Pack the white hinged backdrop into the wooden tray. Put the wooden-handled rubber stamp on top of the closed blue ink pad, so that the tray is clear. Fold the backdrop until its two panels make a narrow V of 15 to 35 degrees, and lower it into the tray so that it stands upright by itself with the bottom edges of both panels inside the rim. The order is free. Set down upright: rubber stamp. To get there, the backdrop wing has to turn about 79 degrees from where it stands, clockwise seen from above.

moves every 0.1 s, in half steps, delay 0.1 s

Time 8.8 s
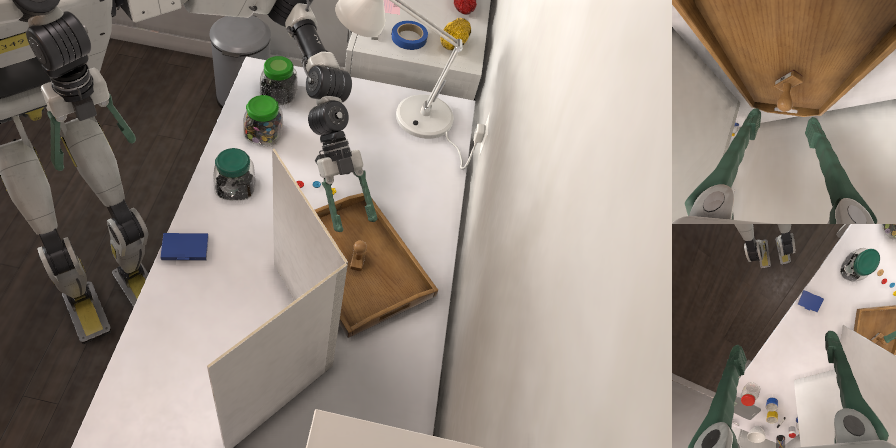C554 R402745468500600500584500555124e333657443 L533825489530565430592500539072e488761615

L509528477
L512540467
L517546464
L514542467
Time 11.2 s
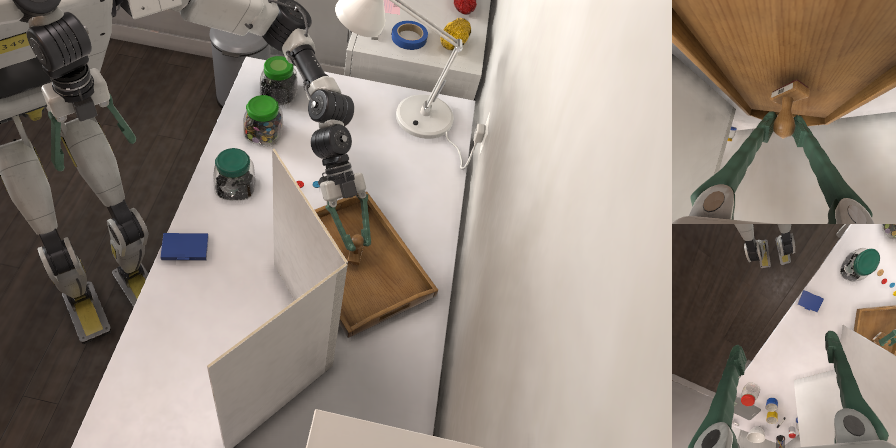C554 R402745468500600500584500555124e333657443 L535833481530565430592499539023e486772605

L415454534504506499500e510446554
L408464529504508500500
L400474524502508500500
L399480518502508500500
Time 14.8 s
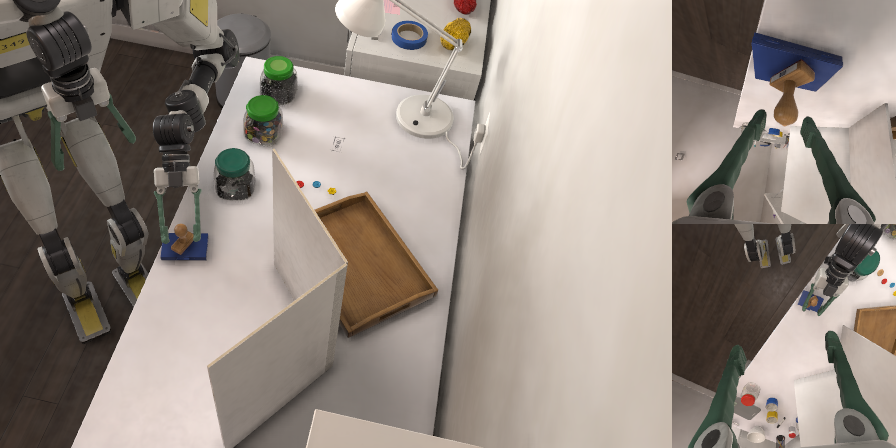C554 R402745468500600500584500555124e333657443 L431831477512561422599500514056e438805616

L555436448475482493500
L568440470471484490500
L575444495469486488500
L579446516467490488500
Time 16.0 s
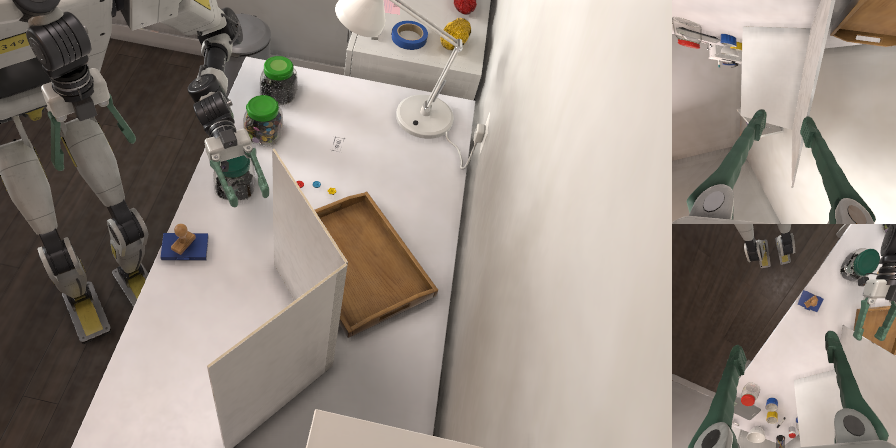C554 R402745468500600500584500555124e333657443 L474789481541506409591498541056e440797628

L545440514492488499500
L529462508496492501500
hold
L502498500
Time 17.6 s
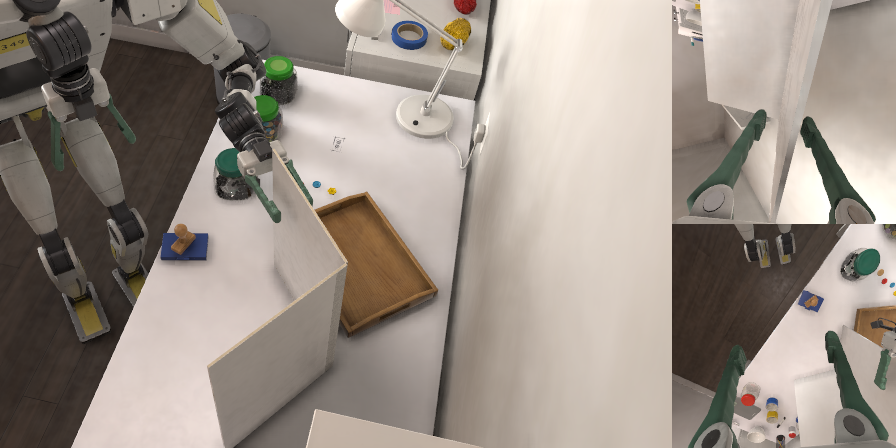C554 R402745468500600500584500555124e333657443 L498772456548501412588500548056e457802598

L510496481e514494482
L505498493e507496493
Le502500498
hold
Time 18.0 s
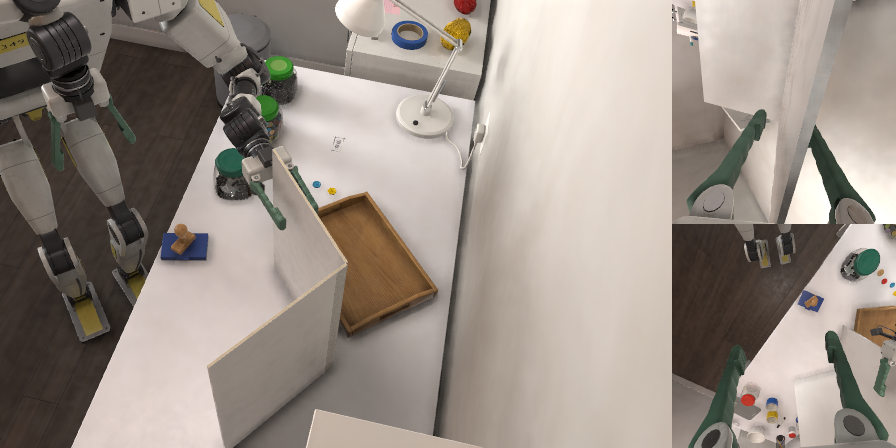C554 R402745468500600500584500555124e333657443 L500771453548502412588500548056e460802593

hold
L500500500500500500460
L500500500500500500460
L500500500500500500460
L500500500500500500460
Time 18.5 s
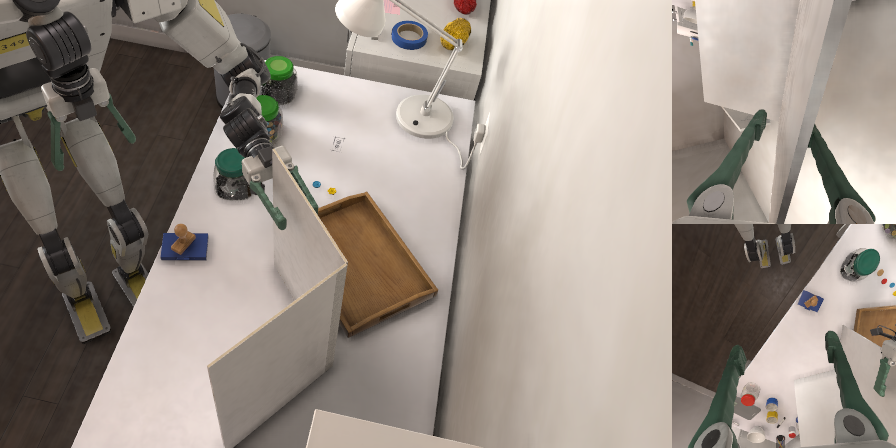C554 R402745468500600500584500555124e333657443 L500771453548502412588500548050e460802593

L500500500500500500460
L500500500500500500469
hold
hold
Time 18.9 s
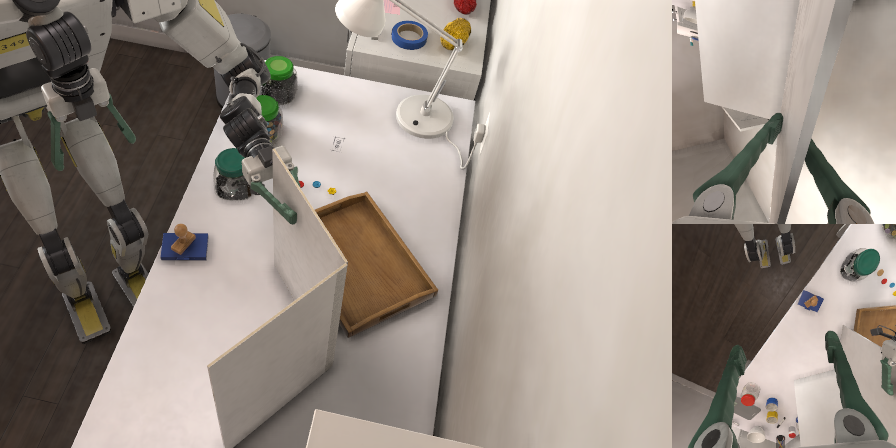C554 R402745468500600500584500555124e333657443 L500771453548502412588500548004e460802593

hold
hold
L499498496500500498500
L498496486502500496500
L506496470502498496500
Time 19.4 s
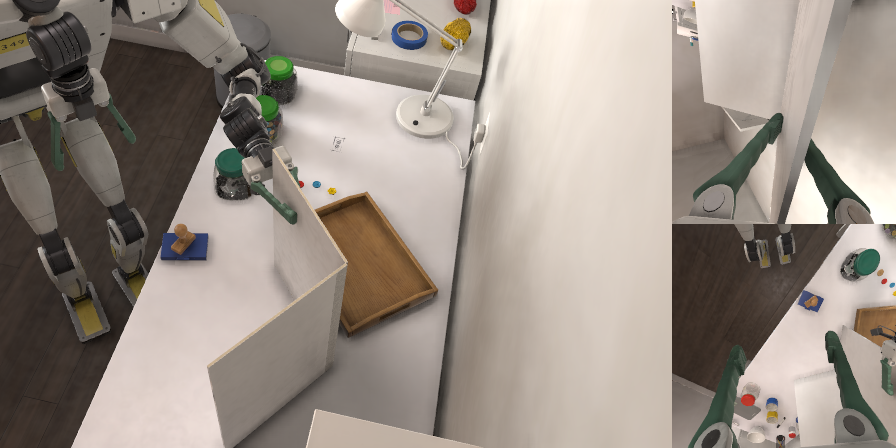C554 R402745468500600500584500555124e333657443 L500771452548502412588500548003e460802592

L522500456
L536502440
L544500423502500498500
L543500411502498498500
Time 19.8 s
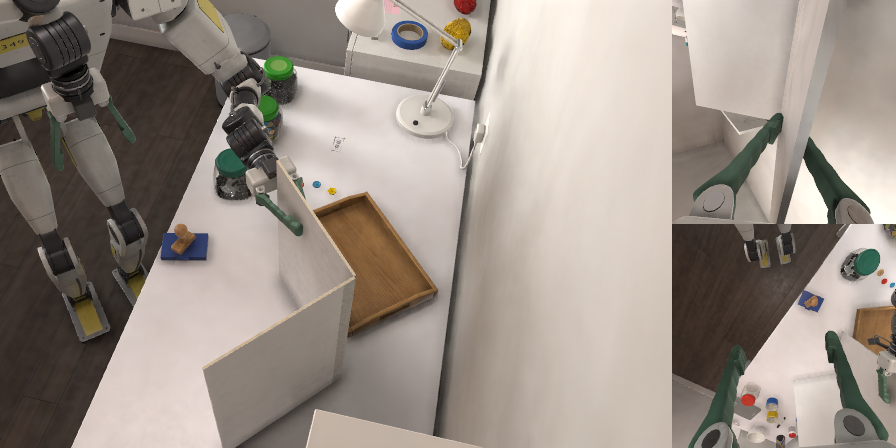C554 R402745468500600500584500555124e333657443 L504770443549501413587498549003e461802582

L538500404502496498500
L530500401e504482400
L522500400502498500500e502476400
L514502399502496500500e492474398
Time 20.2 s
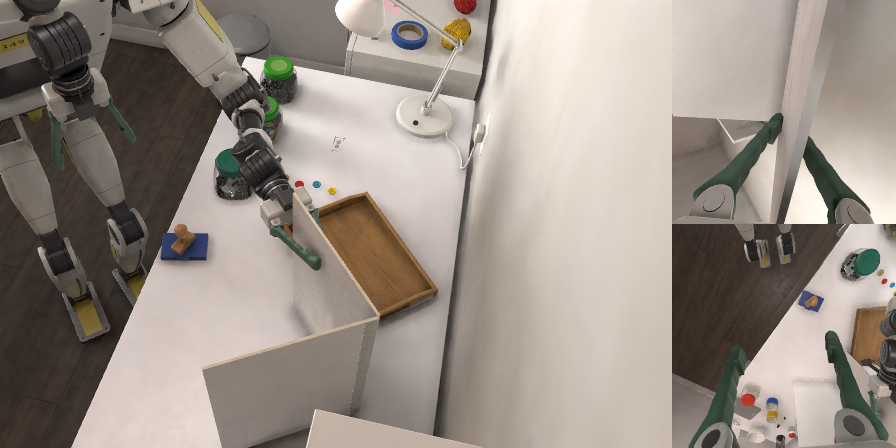C554 R402745468500600500584500555124e333657443 L513770423550501414586498550003e463800561

L507500396
L499500395502498498500
L493500396502496498500
L484502397
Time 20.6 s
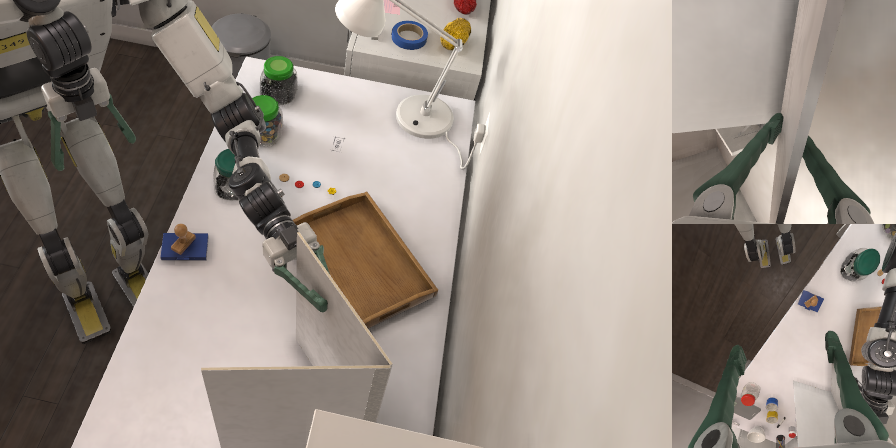C554 R402745468500600500584500555124e333657443 L515770400552501415585498552003e460794539

L476500398502496498500
L473500408
L471500422504498499500
L473502438504498499500
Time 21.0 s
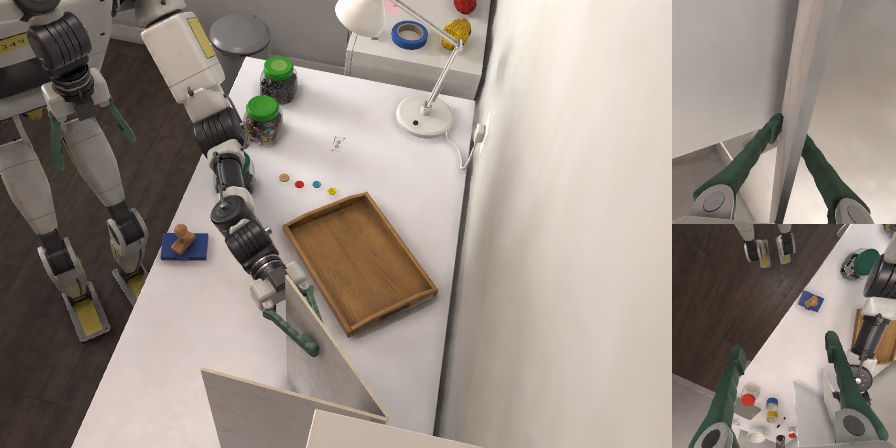C554 R402745468500600500584500555124e333657443 L511770379554501416584498554003e453784518

L476502453
L484502468
L490502481
L495504489
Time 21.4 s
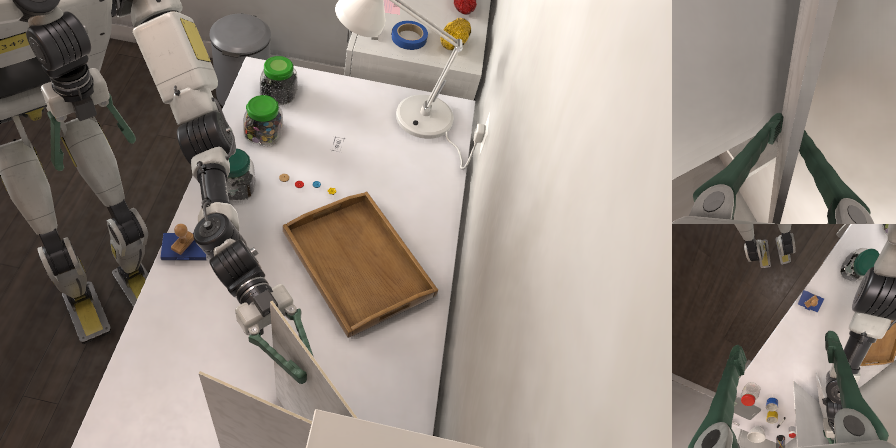C554 R402745468500600500584500555124e333657443 L507770368555502417583497555003e447776507

L497502496
L498502500
hold
hold
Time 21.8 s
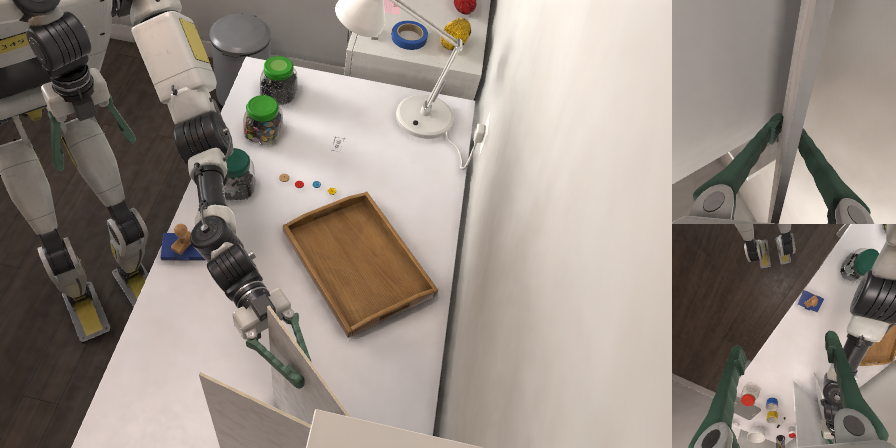C554 R402745468500600500584500555124e333657443 L506770366555502417583497555003e446774505

L500492500
L500480500500498500500
L500458500
L500440500
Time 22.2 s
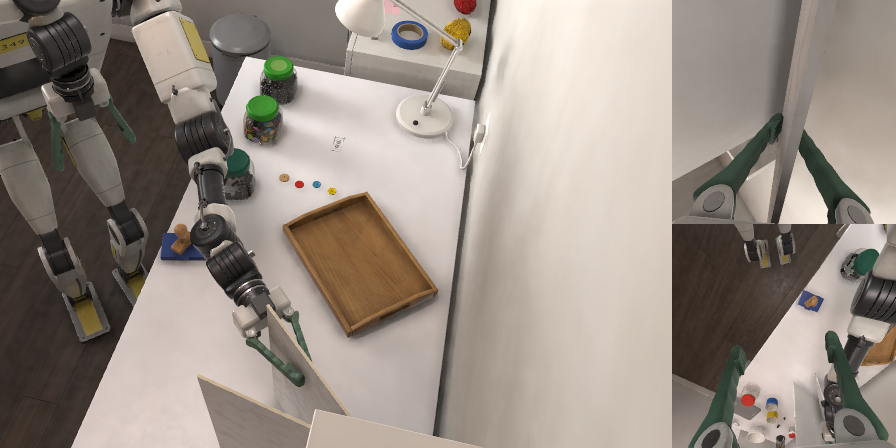C554 R402745468500600500584500555124e333657443 L506768366556503417583497556003e446774505

L502422502496498501500
L505412507496498503500e519480496
L521414527496500503500
L542424554496504501500
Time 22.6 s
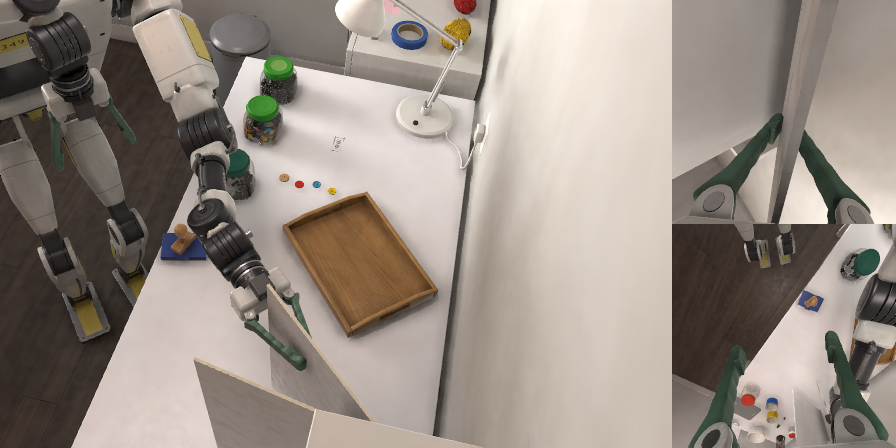C554 R402745468500600500584500555124e333657443 L507751368557502418582499557003e449771504

L555448573498506502500
L562466584498506500500
L559484590498508500500
L557492594498508500500
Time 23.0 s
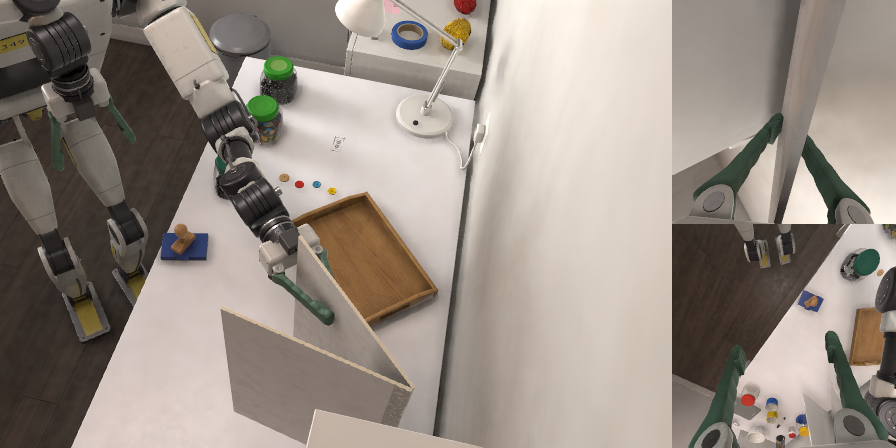C554 R402745468500600500584500555124e333657443 L518741384553503416584500554003e459775515

L555498595498508500500
L553500597498508500500e542526582
L548502599498508500500
L546500602498508500500
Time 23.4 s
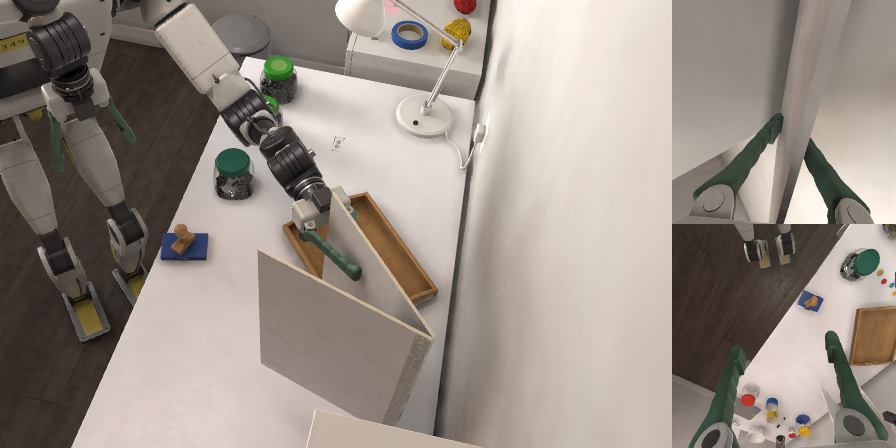C554 R402745468500600500584500555124e333657443 L529740405549502413587501549003e468782532

L540502604500508500500
L536502603500508500500
L533500605498508500500
L529502606498508500500
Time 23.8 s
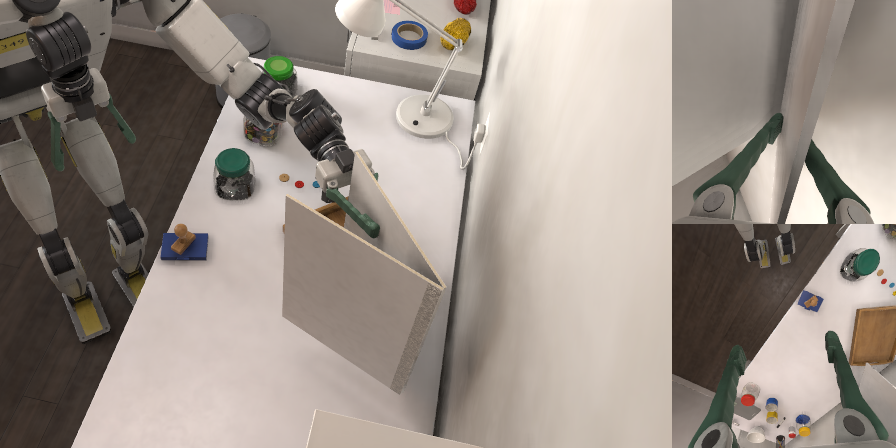C554 R402745468500600500584500555124e333657443 L537740427544502410590501544003e475786550

L525508608500506500500
L521514607500506500500
L515522605500506500500
L511530604500506500500
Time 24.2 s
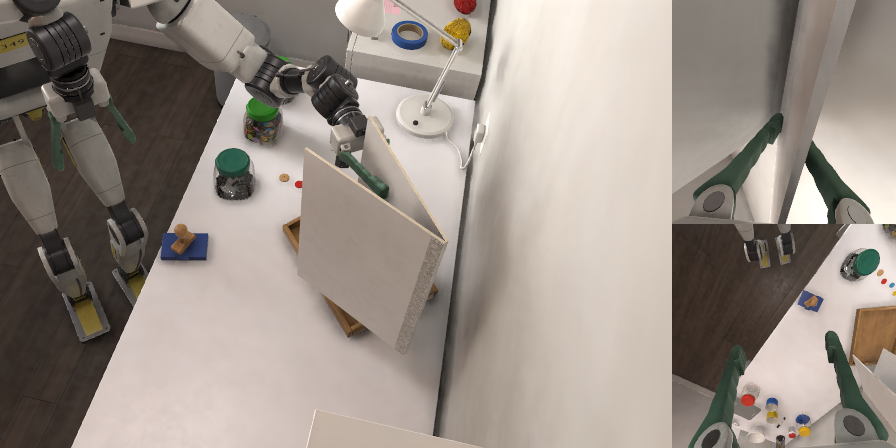C554 R402745468500600500584500555124e333657443 L542742451540502408592501540003e478787570

L509534606500506500500
L505536603498506500500
L502532597498506500500
L499528587
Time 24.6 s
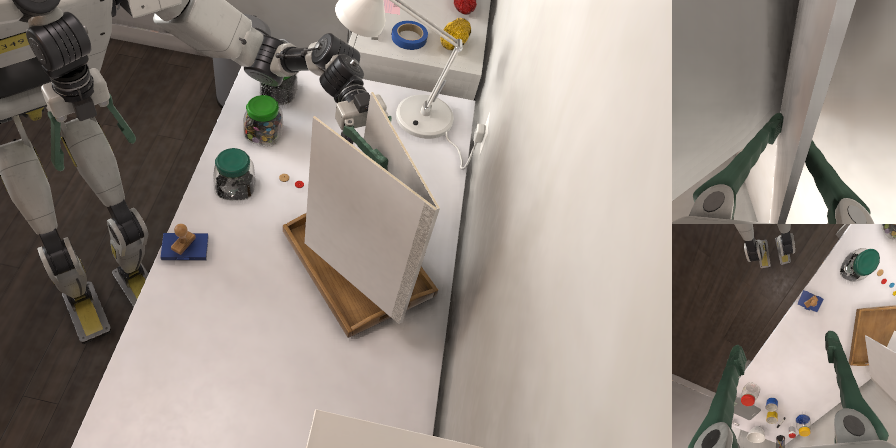C554 R402745468500600500584500555124e333657443 L543749473536502407593501536003e475789591

L499520574500502500500
L496514562500504500500
L498508550
L499504538
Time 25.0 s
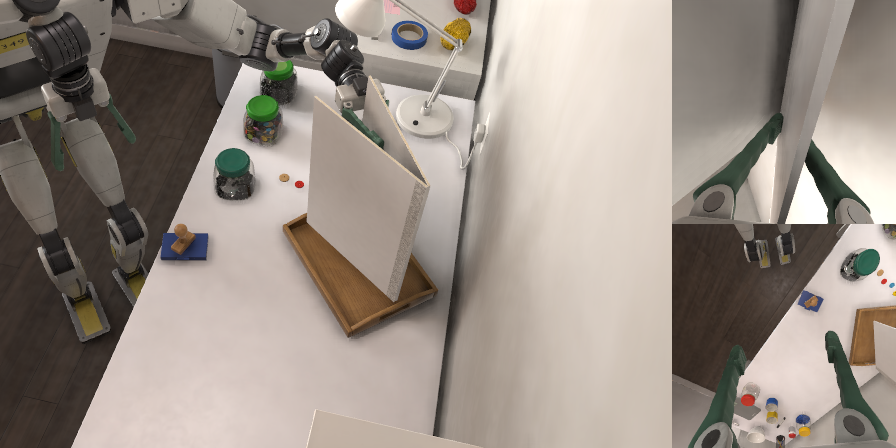C554 R402745468500600500584500555124e333657443 L542753488533502406594500533003e470790604

L499502524
L498500514
hold
hold
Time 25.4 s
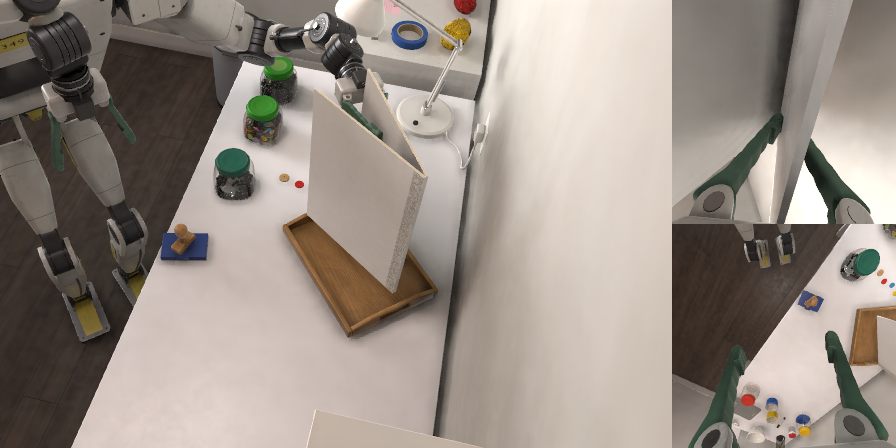C554 R402745468500600500584500555124e333657443 L541753493533502406594500533003e468790609

hold
L496506500498498502500
L490514497498494502500
L486536496498492500500
L488554497
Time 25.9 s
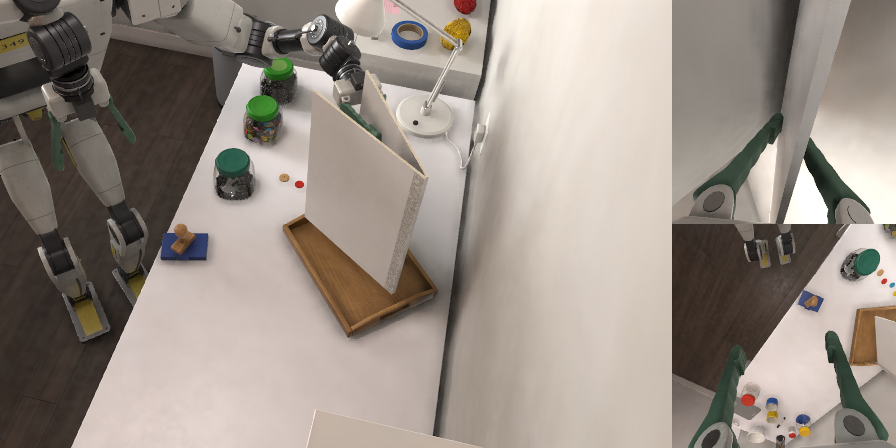C554 R402745468500600500584500555124e333657443 L541755493535501406594501535003e466792608

L494554499498498500500
L498540500
L498530500
L500522500
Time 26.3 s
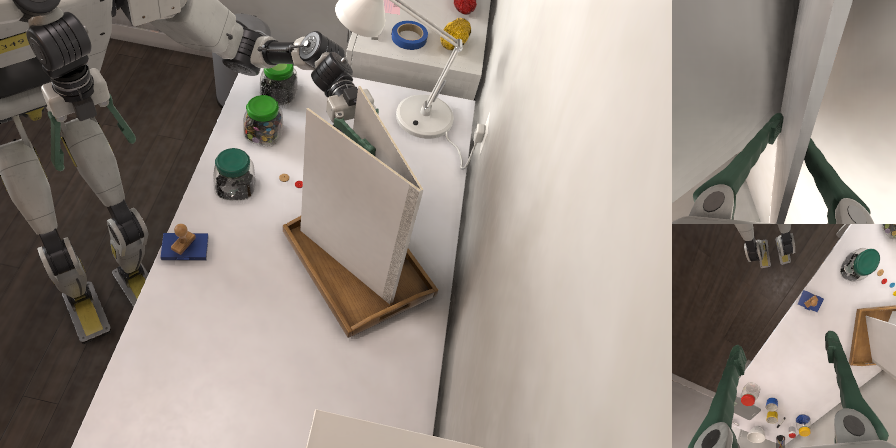C554 R402745468500600500584500555124e333657443 L539765492537500407593500537003e459798608

L500514500
L500508500
hold
hold
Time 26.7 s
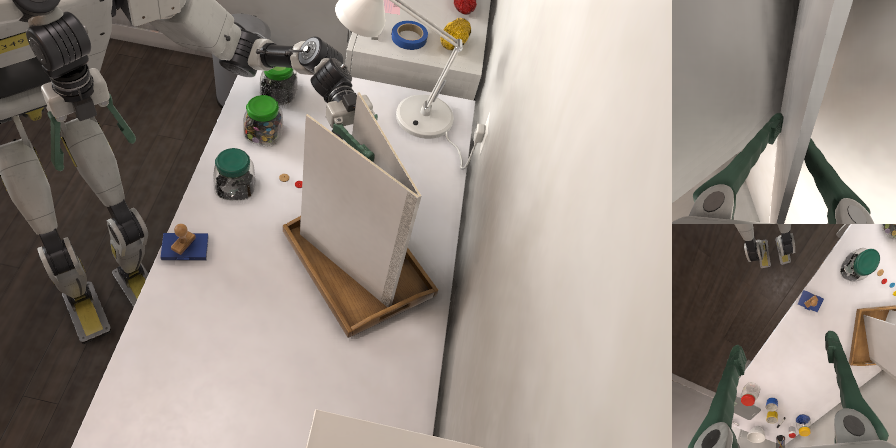C554 R402745468500600500584500555124e333657443 L539769492537501407593501537003e457799608

L500502500500500500540
hold
hold
hold
hold
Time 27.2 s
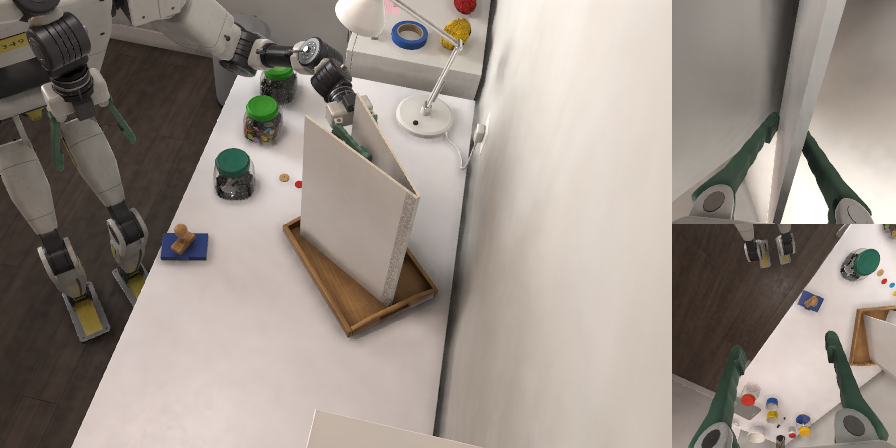C554 R402745468500600500584500555124e333657443 L539769492537501407593501537022e457799608

hold
hold
hold
L498500504
L492504519
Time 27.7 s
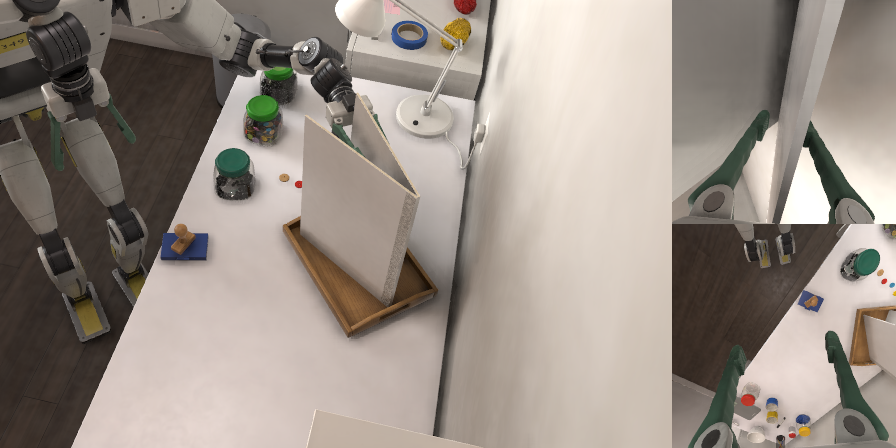C554 R402745468500600500584500555124e333657443 L539769492537501407593501537046e457799608

L485510540e473508525
L476516566
L466518582500500500500
L465520590
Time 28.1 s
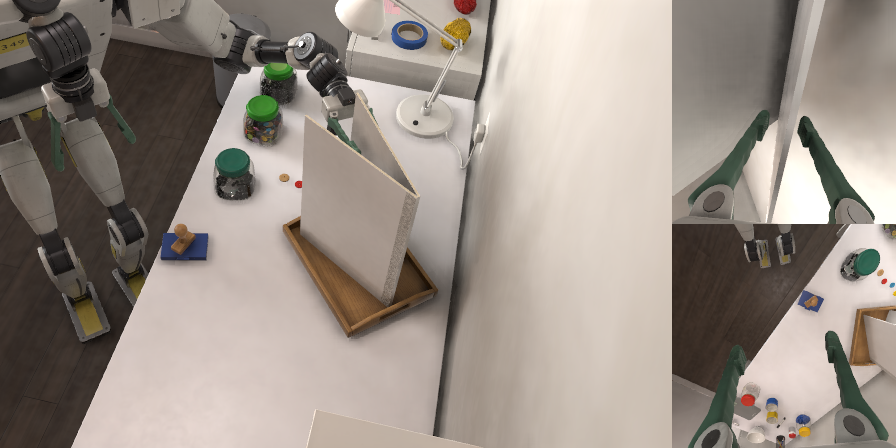C554 R402745468500600500584500555124e333657443 L536771501538501407593501538046e451800613

L464520592
L465520590
L465520586
L473516571
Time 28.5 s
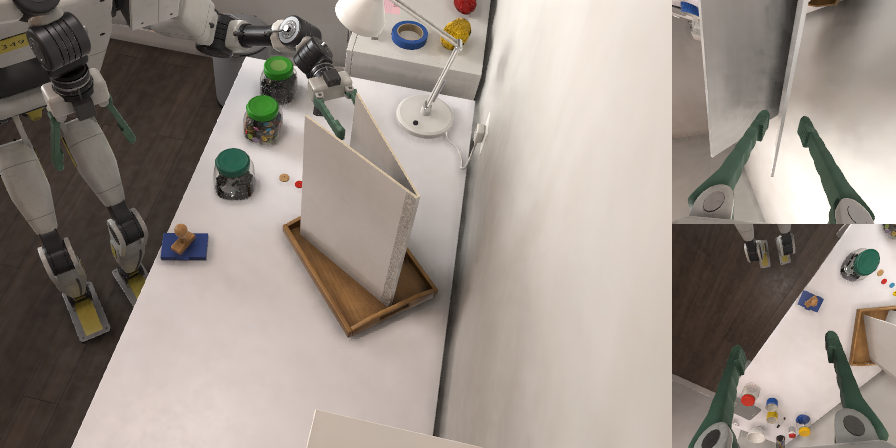C554 R402745468500600500584500555124e333657443 L528775520538501408593501538046e437799627

L479512552
L489508527
L497502508
L502500500
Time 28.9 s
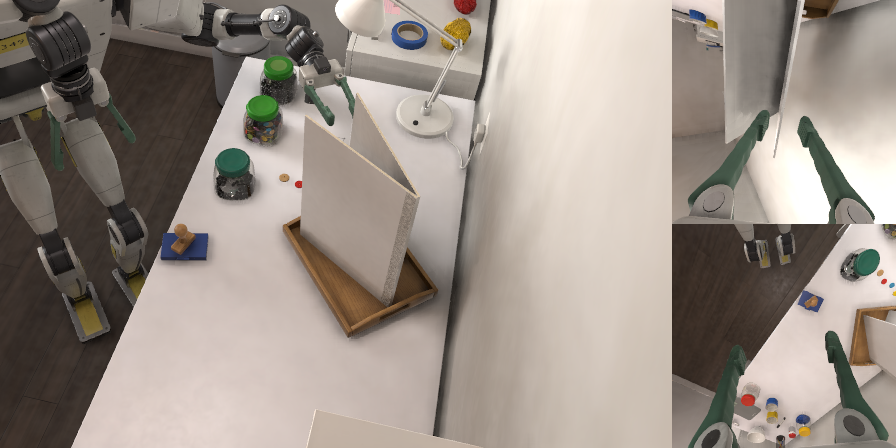C554 R402745468500600500584500555124e333657443 L523778532538501407593500538046e427798634

hold
hold
hold
hold
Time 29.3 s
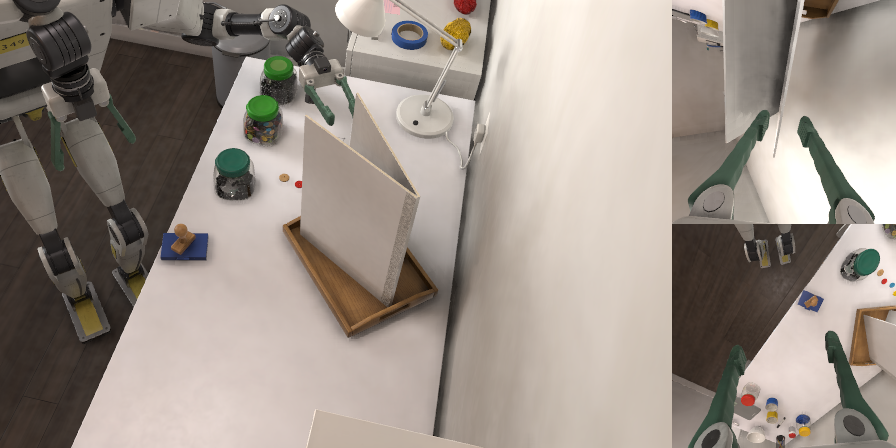C554 R402745468500600500584500555124e333657443 L523778532538501407593501538046e428798634

hold
hold
hold
hold
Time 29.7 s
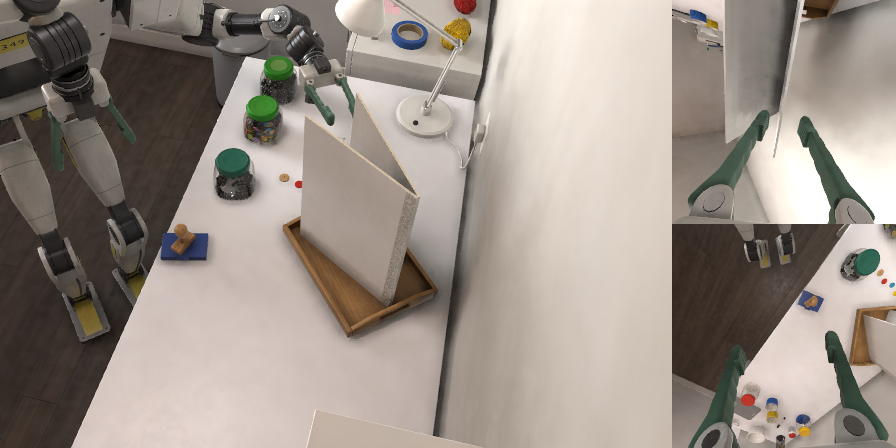C554 R402745468500600500584500555124e333657443 L523778532538501407593501538046e428798634

hold
hold
hold
hold
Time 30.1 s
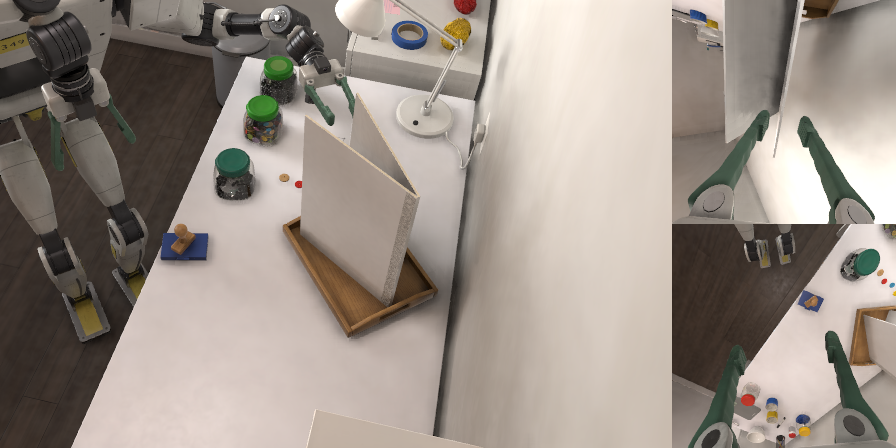C554 R402745468500600500584500555124e333657443 L523778532538501407593501538046e428798634

done
